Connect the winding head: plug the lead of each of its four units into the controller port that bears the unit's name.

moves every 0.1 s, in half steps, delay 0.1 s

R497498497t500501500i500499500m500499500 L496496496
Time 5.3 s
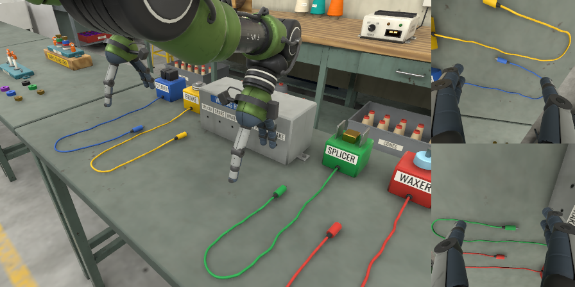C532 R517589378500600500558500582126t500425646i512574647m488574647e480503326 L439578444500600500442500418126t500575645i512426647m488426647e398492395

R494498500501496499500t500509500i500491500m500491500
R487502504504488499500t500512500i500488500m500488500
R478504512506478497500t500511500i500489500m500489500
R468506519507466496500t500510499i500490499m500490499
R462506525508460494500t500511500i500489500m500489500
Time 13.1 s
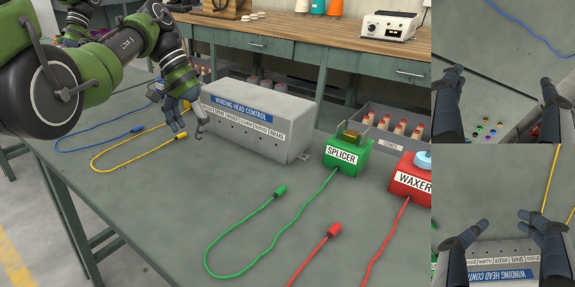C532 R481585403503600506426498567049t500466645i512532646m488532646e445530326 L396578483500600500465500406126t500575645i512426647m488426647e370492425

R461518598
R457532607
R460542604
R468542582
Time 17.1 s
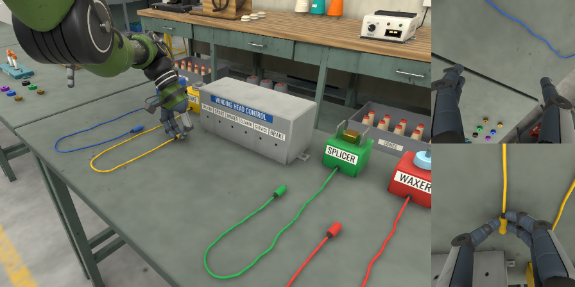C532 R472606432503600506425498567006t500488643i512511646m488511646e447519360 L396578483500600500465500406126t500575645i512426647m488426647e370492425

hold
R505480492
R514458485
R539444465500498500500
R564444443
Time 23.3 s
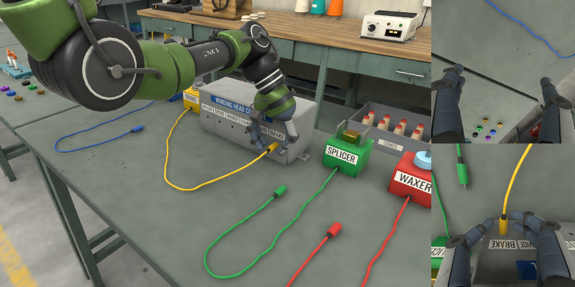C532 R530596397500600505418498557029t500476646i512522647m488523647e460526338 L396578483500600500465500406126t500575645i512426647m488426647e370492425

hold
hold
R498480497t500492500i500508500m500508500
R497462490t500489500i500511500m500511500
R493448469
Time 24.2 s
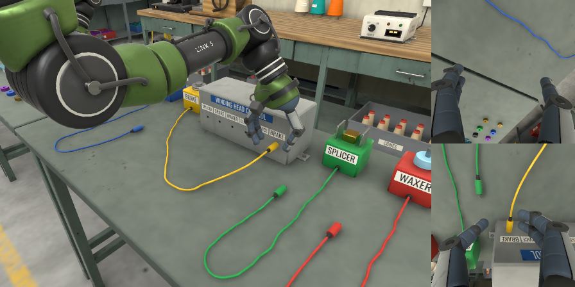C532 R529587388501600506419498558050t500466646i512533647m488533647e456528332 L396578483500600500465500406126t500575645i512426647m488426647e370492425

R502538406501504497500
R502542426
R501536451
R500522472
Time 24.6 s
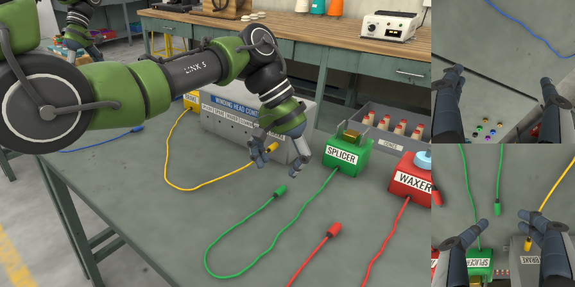C532 R529593373502600506420498560050t500466646i512533647m488533647e450530323 L396578482500600500465500406126t500575645i512426647m488426647e370492425

R499512487
hold
hold
hold
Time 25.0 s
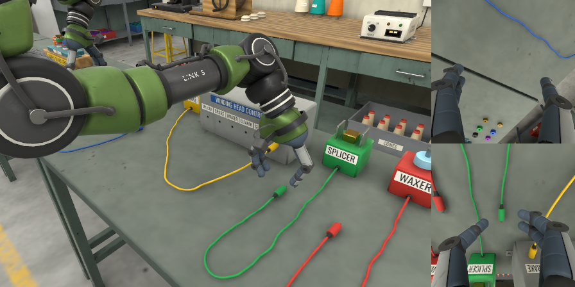C532 R530595370502600506420498560050t500466646i512533647m488533647e448530322 L396578483500600500465500406126t500575645i512426647m488426647e370492425

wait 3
R502514499t500505500i500495500m500495500
R503530498
R503546498t500505500i500495500m500495500
R503550498t500506500i500495500m500494500
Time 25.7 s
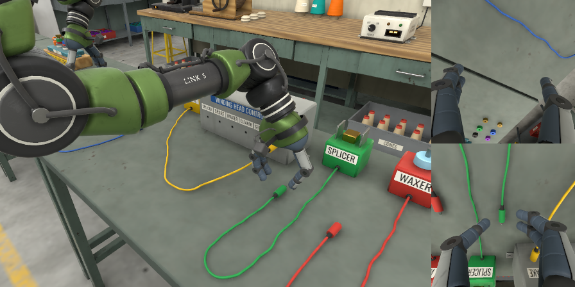C532 R530598371502600506420498560043t500470646i512529647m488530647e449530322 L396578483500600500465500406126t500575645i512426647m488426647e370492425

R501544497t500506500i500495500m500494500
R499534498t500506500i500495500m500494500
R499520498t500506500i500495500m500494500
Rt500506500i500495500m500494500
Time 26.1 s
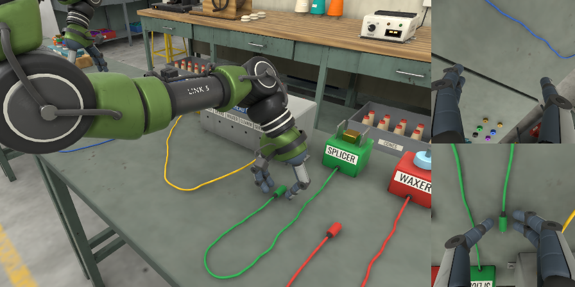C532 R530606370502600506420498560030t500476646i512524647m488523647e450530323 L396578483500600500465500406126t500575645i512426647m488426647e370492425

Rt500506500i500495500m500494500
Rt500506500i500495500m500494500
Rt500506500i500495500m500494500
Rt500506500i500495500m500494500
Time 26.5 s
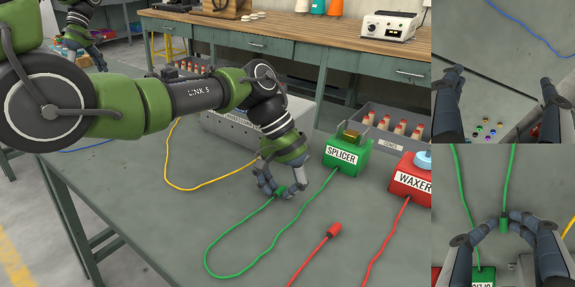C532 R531606370503600506420499560018t500483646i512518647m488517647e451529323 L396578483500600500465500406126t500575645i512426647m488426647e370492425

Rt500506500i500495500m500494500
Rt500506500i500495500m500494500
Rt500500499i500495500m500499499
Rt500510495i500493497m500491496
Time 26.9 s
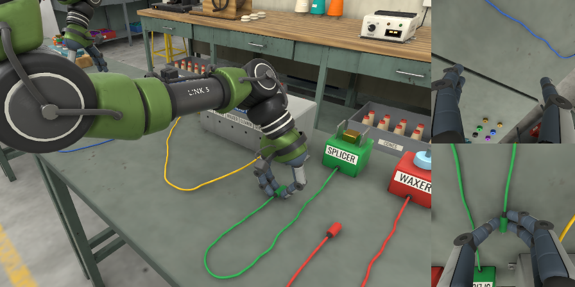C532 R531606371503600506420499560010t500487646i512514647m488513648e451529323 L396578483500600500465500406126t500575645i512426647m488426647e370492425

Rt500519491i500487494m500484493
Rt500526486i500482491m500479490
hold
Ri500482492
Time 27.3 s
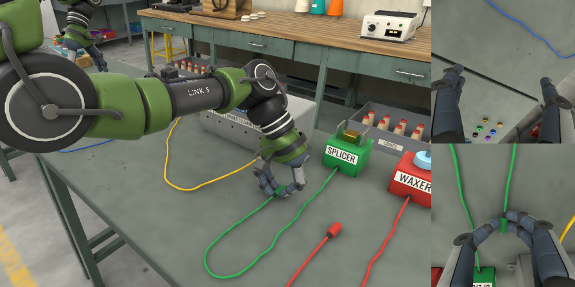C532 R531606371503600506420498560007t500489645i512513646m488512647e451529323 L396578483500600500465500406126t500575645i512426647m488426647e370492425

Rt500521489i500484493m500481491
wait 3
R494480501
R489456509
R474432527
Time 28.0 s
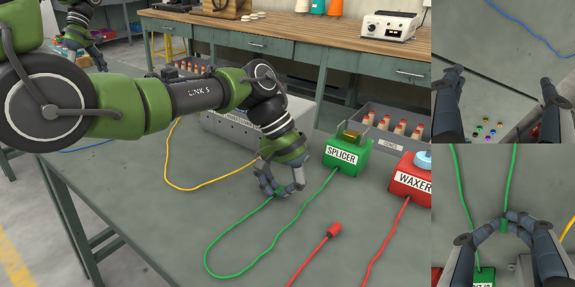C532 R530606371502600506420498560007t500489644i512513646m488512647e450529323 L396578483500600500465500406126t500575645i512426647m488426647e370492425

R456418547
R437422566
R425432580500498500500t500523487i500482491m500479490
R418448589499496503500
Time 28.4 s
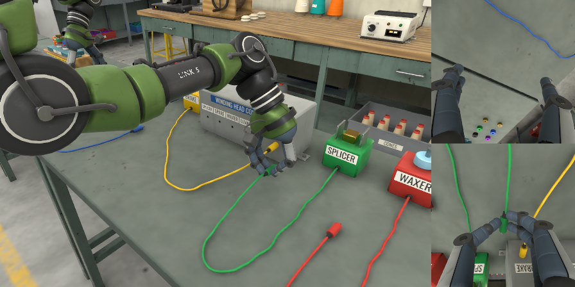C532 R525594377503600506420499560007t500489644i512513646m488512647e448530323 L396578483500600500465500406126t500575645i512426647m488426647e370492425

R413460596
R412472597499494503500i500482492
R410482599
R408490600501494502500
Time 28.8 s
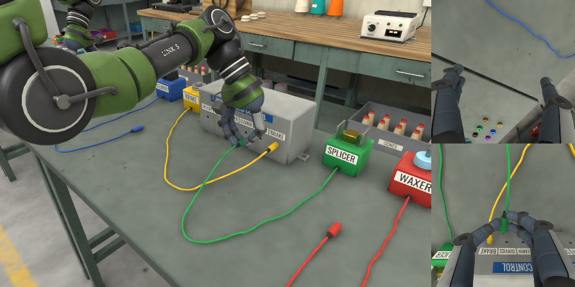C532 R511587393502600505419499558006t500489644i512513646m488512647e449529327 L396578483500600500465500406126t500575645i512426647m488426647e370492425

R408494600501496502500
R407500598501496502500
R407506598
R411518596
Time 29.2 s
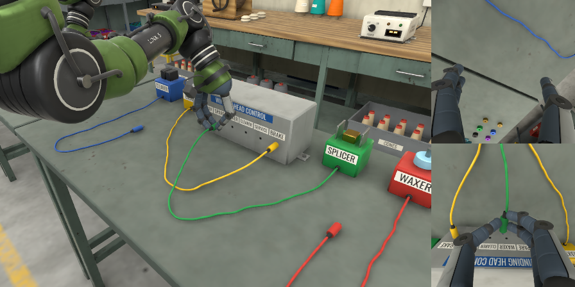C532 R496585410502600505417499556006t500490644i512513646m488512647e449528335 L396578483500600500465500406126t500575645i512426647m488426647e370492425

R420530592
R450542579
R484548566
R510538548
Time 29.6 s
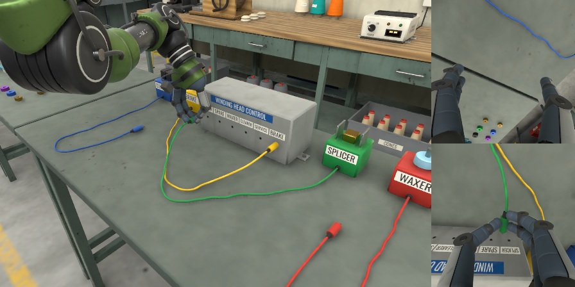C532 R482590426502600505417499555006t500490644i512513646m488512647e449524348 L396578483500600500465500406126t500575645i512426647m488426647e370492425

R522522536
R519508519
R511502510
hold
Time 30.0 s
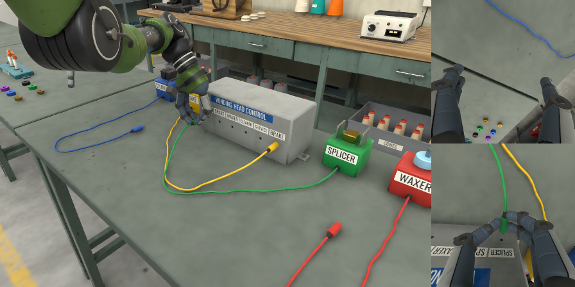C532 R485595433501600505417498555006t500490644i512513646m488512647e451521357 L396578483500600500465500406126t500575645i512426647m488426647e370492425

hold
hold
hold
hold
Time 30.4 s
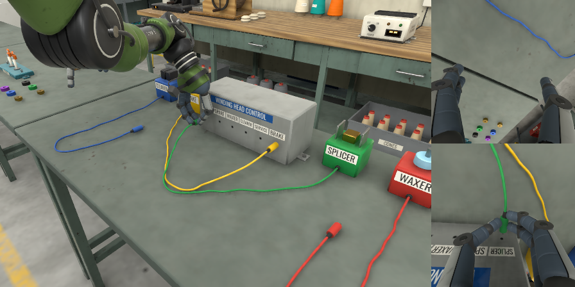C532 R485596433501600505417498555006t500490644i512513646m488512647e451520357 L396578483500600500465500406126t500575645i512426647m488426647e370492425

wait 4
R500498496
hold
hold
hold
R505498501498498501500
R510496505
R515496510498498501500
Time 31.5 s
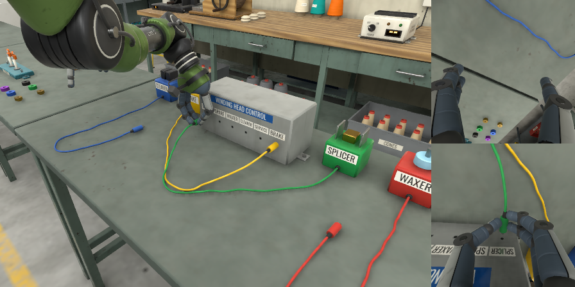C532 R485596433501600505417498555006t500490644i512513646m488512647e451520357 L396578483500600500465500406126t500575645i512426647m488426647e370492425

R513496511
R514498512
R515498514
R521498520
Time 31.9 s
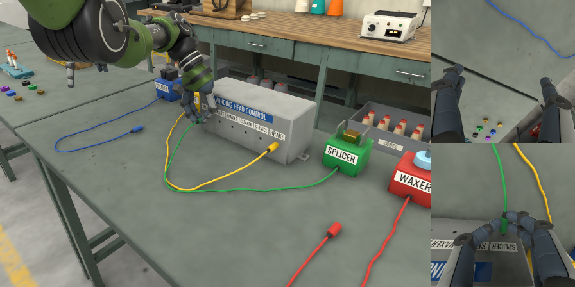C532 R488595435501600504416498554006t500490644i512513646m488512647e453519360 L396578483500600500465500406126t500575645i512426647m488426647e370492425

R524496525
R523496523
R516496516
R509496507
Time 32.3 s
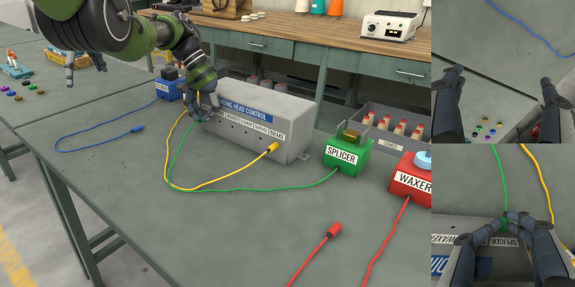C532 R489596437500600503416498554006t500491643i512514647m488513647e454516364 L395578482500600500465500406126t500575645i512426647m488426647e370492425

R502496499503500498500
R497496495
R495496491
R495496491
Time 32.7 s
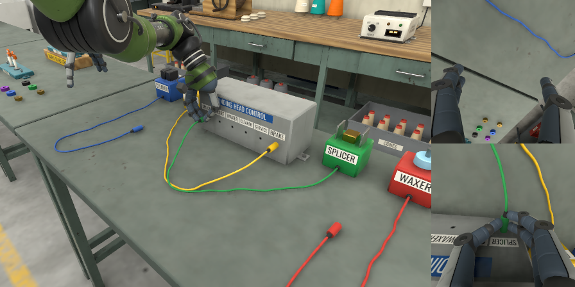C532 R489596437500600504416498554006t500491643i512514647m488513647e454517363 L396578483500600500465500406126t500575645i512426647m488426647e370491425

hold
hold
hold
Rt500518491i500483492m500481491
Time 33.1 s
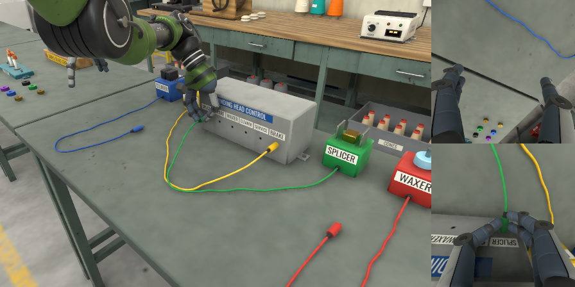C532 R489595437501600504416498554006t500491643i512514647m488513647e454518362 L396579483500600500465500406126t500575645i512426647m488426647e370492425

Rt500506497i500493497m500492496
Rt500492501i500504499m500504498
Rt500487502i500508500m500508499
Rt500486502i500509500m500509500
Rt500491502
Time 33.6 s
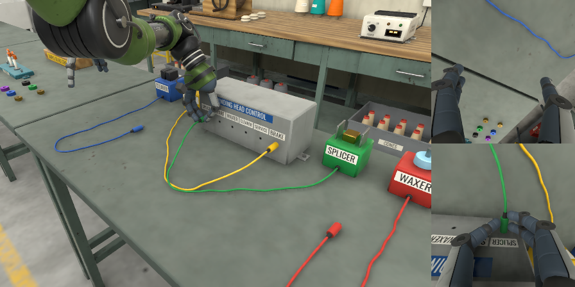C532 R489595436501600504416498554014t500485644i512516646m488516646e453518361 L396578483500600500465500406126t500575645i512426647m488426647e369492424

Rt500497500i500502500m500503500
Rm500501500
hold
hold
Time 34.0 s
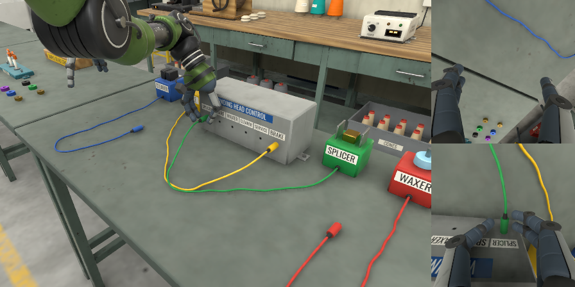C532 R489595436501600504416498554029t500477645i512522646m488522646e453518361 L396578483500600500465500406126t500575645i512426647m488426647e370492425

hold
hold
R495480496t500491500i500509500m500509500
R487462498t500489500i500511500m500511500
R460450499
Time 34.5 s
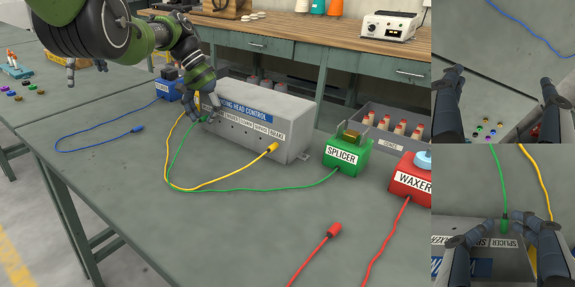C532 R489595436501600504416498554031t500475645i512523646m488524646e453518361 L396578483500600500465500406126t500575645i512426647m488426647e370492425

R429452503500502500500
R401466506500506500500
R385482511502510499500
R378496515502514499500
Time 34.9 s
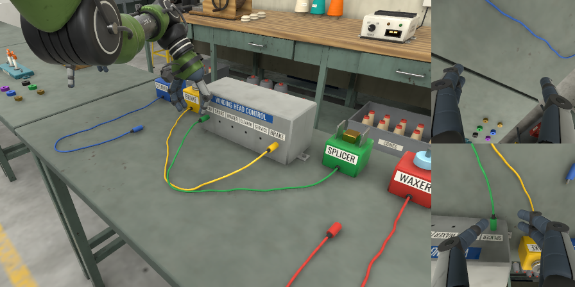C532 R479587437501600505417498555050t500466645i512533646m488533646e450520359 L396578483500600500465500406126t500575645i512426647m488426647e370492425

R378506518502516499500
R378514522502516499500
R380520521502514499500
R387526521501510502500
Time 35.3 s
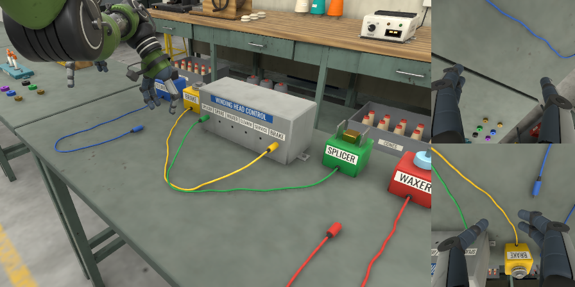C532 R459588440503600505421499562050t500466645i512533646m488533646e443518362 L396578483500600500465500406126t500575645i512426647m488426647e370492425

R398530517501508502500
R419530513
R440526508
R465516504
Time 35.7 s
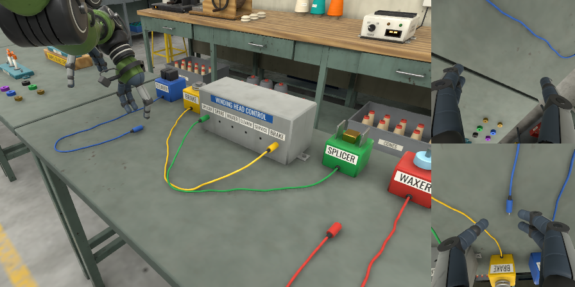C532 R441593444503600506425499566050t500466645i512533646m488533646e436514368 L396578483500600500465500406126t500575645i512426647m488426647e370492425

hold
hold
hold
hold
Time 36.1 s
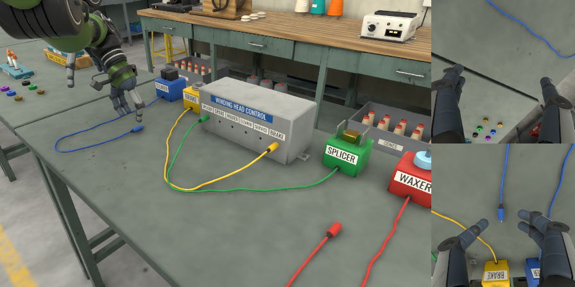C532 R437595444503600506425498566050t500466645i512533646m488533646e434512371 L396578483500600500465500406126t500575645i512426647m488426647e370492425

hold
hold
R502498496
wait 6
R502514496t500504500i500495500m500495500
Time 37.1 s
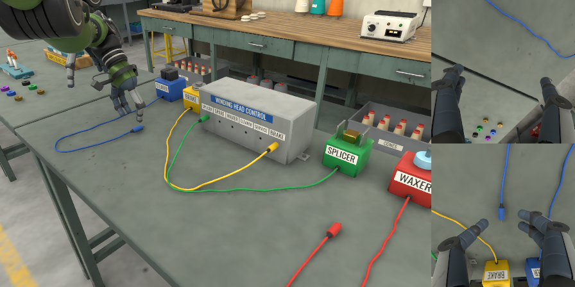C532 R437595444503600506425498566050t500466645i512533646m488533646e434513371 L396578483500600500465500406126t500575645i512426647m488426647e370492425

R504532495500498500500
R504546495t500504500
R504552495t500504500i500495500m500495500
R502546496t500504500i500495500m500495500
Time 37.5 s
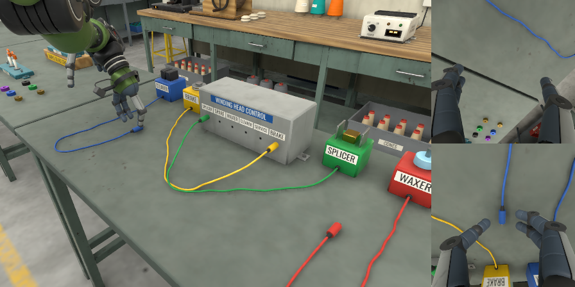C532 R438601444503600506424498565042t500470645i512529646m488529646e434511372 L396578483500600500465500406126t500575645i512426647m488426647e370492425

R501534497t500504500m500495500
R500518496t500504500i500496500m500495500
Rt500504500i500496500m500495500
Rt500504500i500496500m500495500
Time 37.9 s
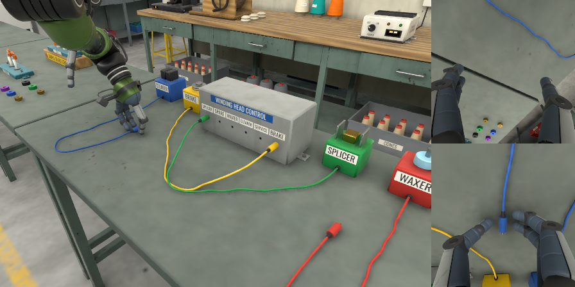C532 R438606444503600506424498565032t500474645i512524646m488523646e434507378 L396578483500600500465500406126t500575645i512426647m488426647e370492425

Rt500504500i500496500m500495500
Rt500504500i500496500m500495500
Rt500504500i500496500m500495500
Rt500504500i500496500m500495500
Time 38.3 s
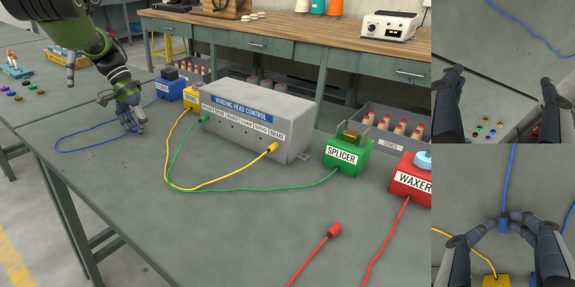C532 R438606444503600506424498565023t500478645i512519646m488517646e434507378 L396578483500600500465500406126t500575645i512426647m488426647e370492425

Rt500504500i500496500m500495500
Rt500504500i500496500m500495500
Rt500504500i500496500m500495500
Rt500504500i500496500m500495500
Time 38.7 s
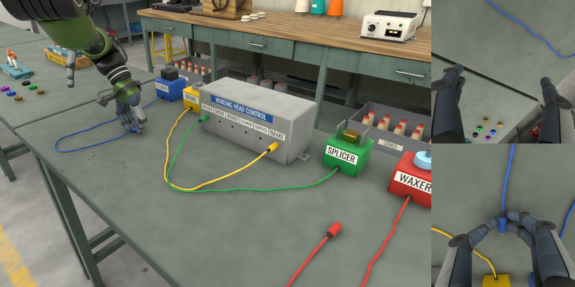C532 R438606444503600506424498565014t500482645i512515646m488512647e434507378 L396578483500600500465500406126t500575645i512426647m488426647e370492425

Rt500501500i500496500m500498500
Rt500498500i500496500m500500499
Ri500499500m500500499
Rt500510497i500494498m500491497
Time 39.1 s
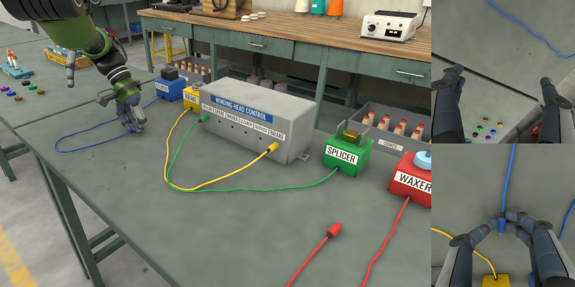C532 R438606444503600506424498565012t500482645i512512646m488511647e434507378 L396578483500600500465500406126t500575645i512426647m488426647e370492425

Rt500520492i500488495m500484494
Rt500525488i500483492m500480491
Ri500483492
hold
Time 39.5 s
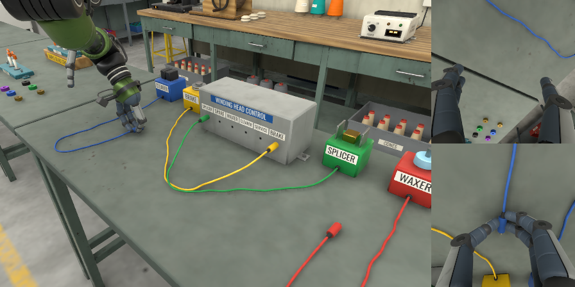C532 R438606444503600506424498565007t500486644i512511646m488509646e434507378 L396578483500600500465500406126t500575645i512426647m488426647e370492425

Ri500483492
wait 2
R505478492
R513456487
R534430475
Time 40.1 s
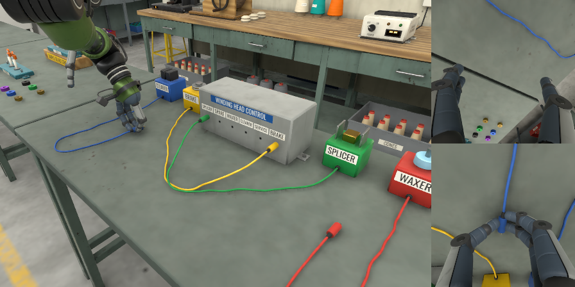C532 R438605444503600506424498565007t500486644i512511646m488509646e434508377 L396579483500600500465500406126t500575645i512426647m488426647e370492425

R555418460
R579420445500496500500
R596432435500494500500
R608448431499490498500
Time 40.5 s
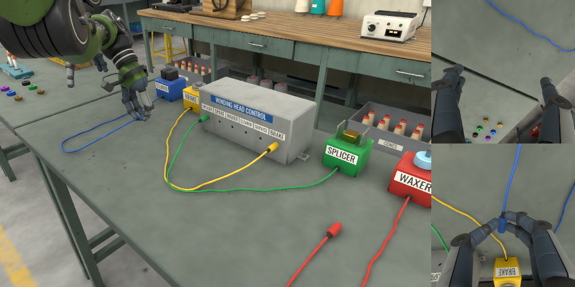C532 R447593438502600506424498565007t500486644i512511646m488509646e438518363 L396578483500600500465500406126t500575645i512426647m488426647e370492425

R614462429497488499500
R617474427497488499500
R618482429498488501500
R617488427500488500500
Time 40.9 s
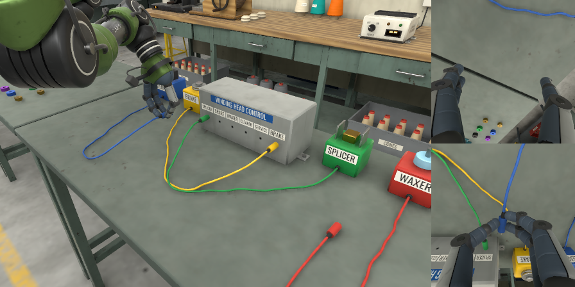C532 R466586427501600505420498560007t500486644i512511646m488509646e444524349 L396578483500600500465500406126t500575645i512426647m488426647e370492425

R617494427500488500500
R617500427499488498500
R618506429
R615518431499494498500
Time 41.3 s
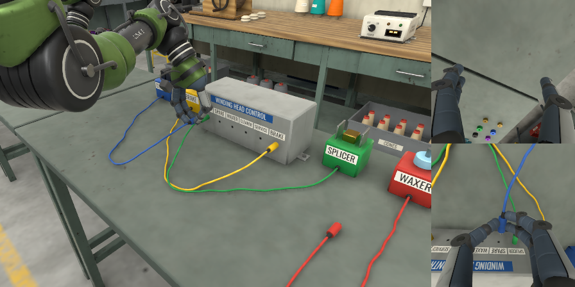C532 R486586415500600505416497554007t500486644i512511646m488509646e448527339 L396578483500600500465500406126t500575645i512426647m488426647e370492425

R610530439
R591542464
R572548492
R550540514
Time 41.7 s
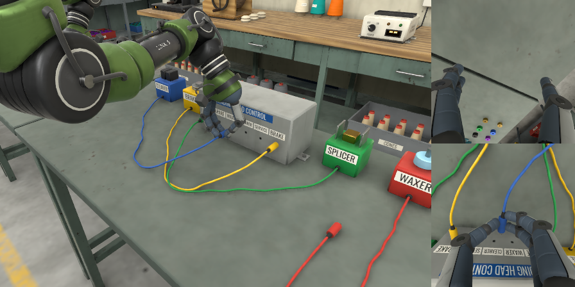C532 R504591406500600505415497552007t500486644i512511646m488509646e451528334 L396578483500600500465500406126t500575645i512426647m488426647e370492425

R538524524
R521510520
hold
R501498502
